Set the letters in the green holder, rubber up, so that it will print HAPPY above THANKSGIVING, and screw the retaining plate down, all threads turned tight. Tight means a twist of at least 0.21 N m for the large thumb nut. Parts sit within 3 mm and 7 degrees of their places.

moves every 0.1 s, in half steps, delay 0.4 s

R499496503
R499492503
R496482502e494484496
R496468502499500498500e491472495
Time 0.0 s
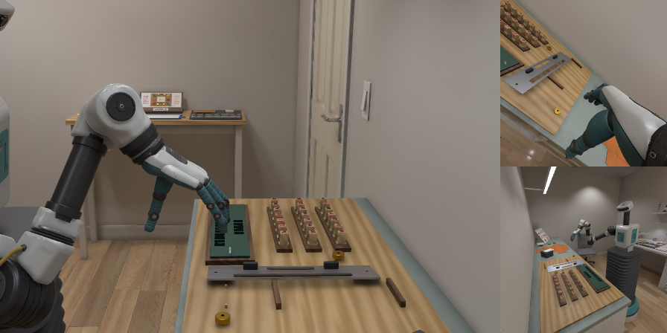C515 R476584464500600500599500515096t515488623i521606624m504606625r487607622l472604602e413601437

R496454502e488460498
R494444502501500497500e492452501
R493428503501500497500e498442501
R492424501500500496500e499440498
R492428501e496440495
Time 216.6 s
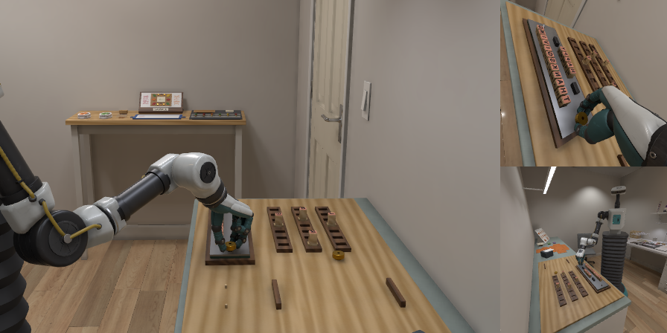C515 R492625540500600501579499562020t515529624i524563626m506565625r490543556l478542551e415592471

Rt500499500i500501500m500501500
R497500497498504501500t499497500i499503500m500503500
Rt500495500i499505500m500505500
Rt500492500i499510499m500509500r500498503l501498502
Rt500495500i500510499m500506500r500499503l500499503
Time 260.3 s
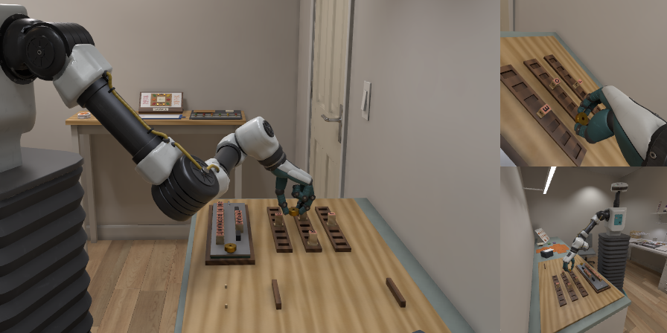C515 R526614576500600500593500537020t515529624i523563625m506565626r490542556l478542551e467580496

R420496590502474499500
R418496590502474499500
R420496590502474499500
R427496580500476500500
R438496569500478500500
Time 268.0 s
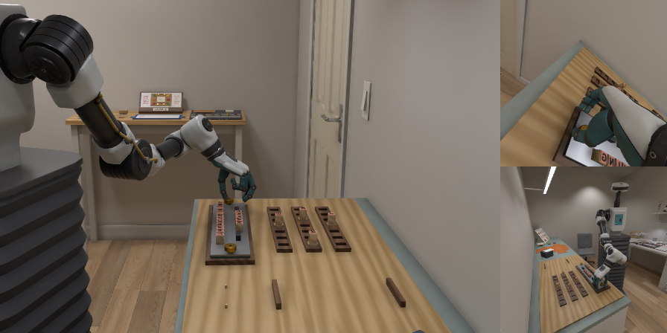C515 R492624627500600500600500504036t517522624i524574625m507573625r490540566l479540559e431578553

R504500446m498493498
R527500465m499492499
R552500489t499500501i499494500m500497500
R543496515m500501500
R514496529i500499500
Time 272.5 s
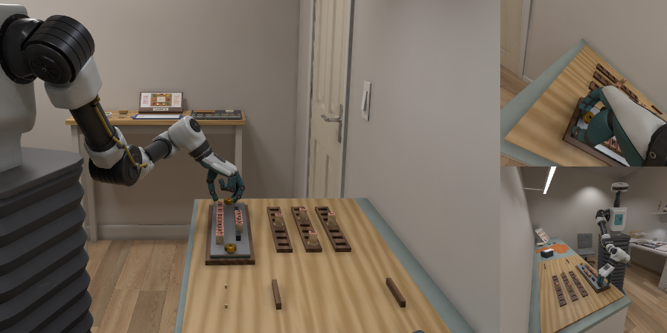C515 R485625625501600501600499504038t516522624i524573625m507578626r490540566l479540559e426580550

R542496513m500500501
R513496527i500499500
R497496534m500501500
R501496539i500501500
R513496536t505506500
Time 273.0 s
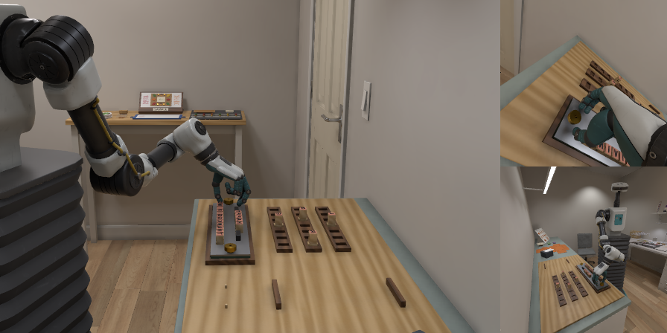C515 R492625618500600500600500504039t514519624i524573626m506572625r490540566l479540559e431583545

R514496529t505508500
R476496514t502507500
R432496498t500503500
R434496478t499499500
R470494460
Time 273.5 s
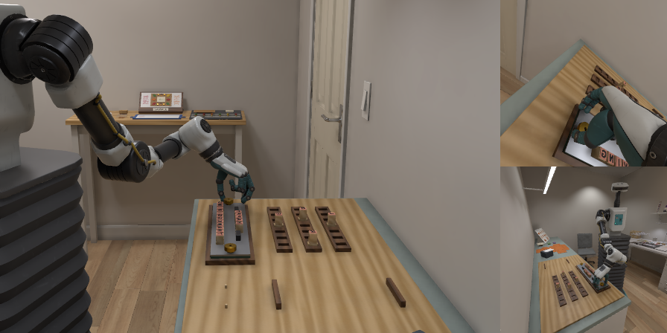C515 R493625626500600500600500504040t516518624i524573626m506573625r490540566l479540559e431579551

R496496450t499498500
R501500450m499493499
R511500480m499492498
R522502512i498494499m500497499
R520498522i499494499m500501500
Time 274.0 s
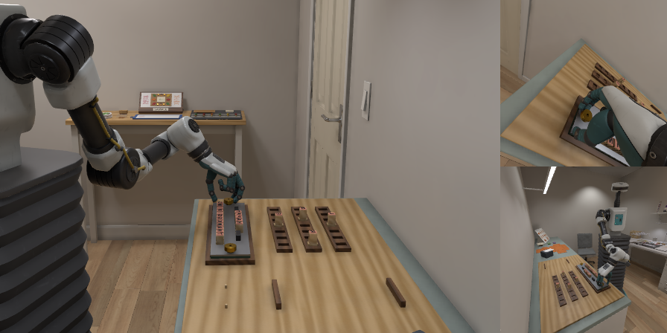C515 R485625621501600501600499504041t516521624i524575626m507579626r490540566l479540559e426583547

R510498513i500498500
hold
Ri500501500
hold
hold
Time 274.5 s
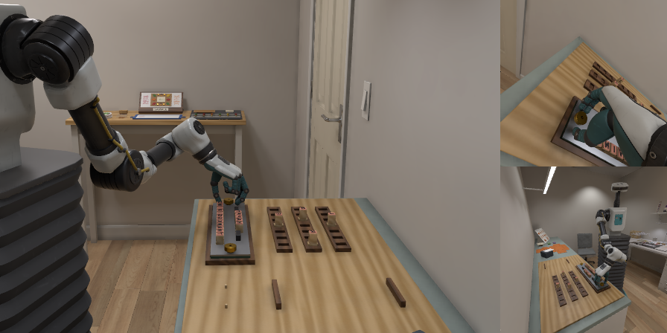C515 R488625621500600500600500504037t515521624i524572625m506573625r490540566l479540559e428583547

hold
R497496499
hold
R500494494
R501492487
R509492481
R520494481
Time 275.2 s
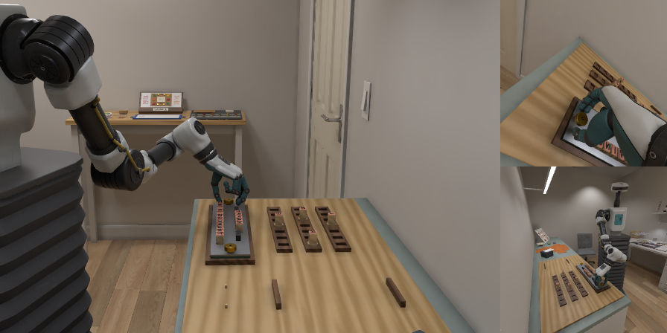C515 R488625621500600500600500504038t515520624i524573625m506573625r490540566l479540559e428582547

R520496492
R506496510
R496496528t500502500
R496496536
R505496537t504505500
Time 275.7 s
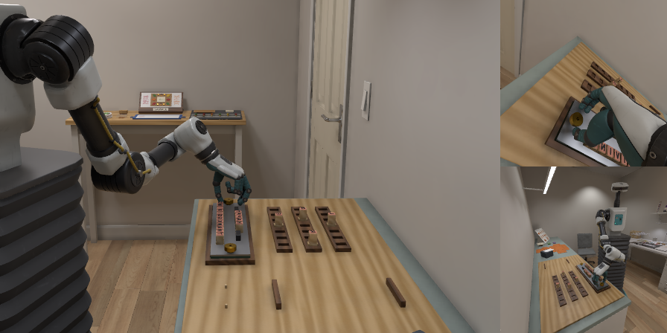C515 R491625618500600500600500504039t515519624i524573625m506573625r490540566l479540559e430584545

R516494534t505507500
R498494522t505508499
R451496507t502507499
R428498489t500501500
R453496470t498498500
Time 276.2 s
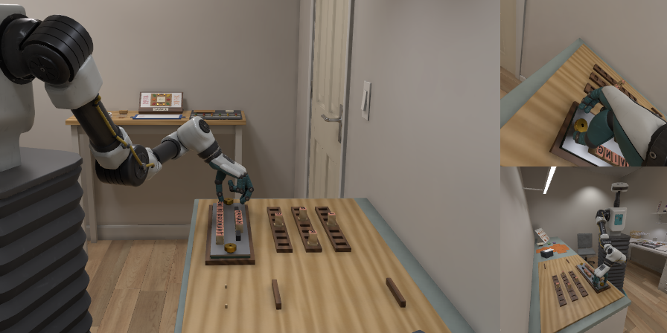C515 R492625624500600500600500504042t514516625i524573625m506573625r490540566l479540559e432578552

R486494456
R497500447t499498500m499495499
R512500456m499492498
R542500476m500493499
R551498503i499493500m500499500
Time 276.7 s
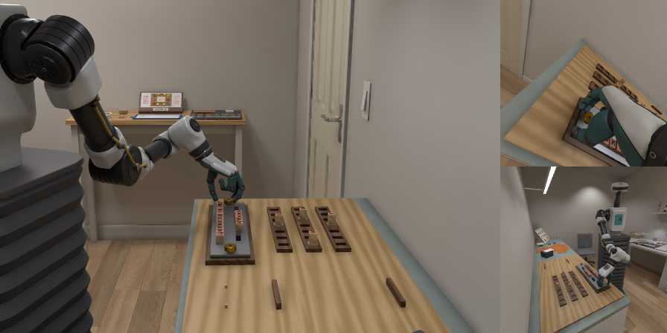C515 R484624624501600501600499504040t516522624i524573625m507579626r490540566l479540559e426583548

R528496521i500498500
R502496532
R496496536i500501500m500501500
R506494536t505504500
R518496532t505506500
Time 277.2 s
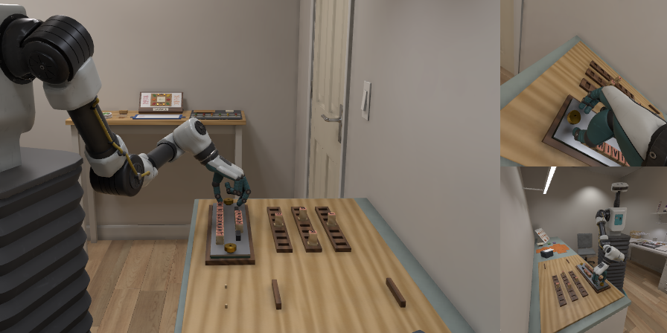C515 R492625618500600500600500504038t514519624i524573625m506572625r490540566l479540559e431583546

R498496520t503507500
R449496508t501506500
R428496489t500502500
R453496470t499499500
R487496453t498498500
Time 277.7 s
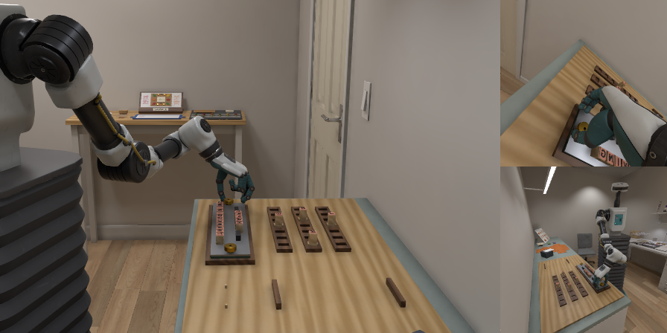C515 R493625626500600500600500504039t516519625i524573625m506573625r490540566l479540559e432578553

R497500445
R514500455t499499500m499492499
R542500476m499493499
R551498503i498493499m500499500
R527496523i499498500
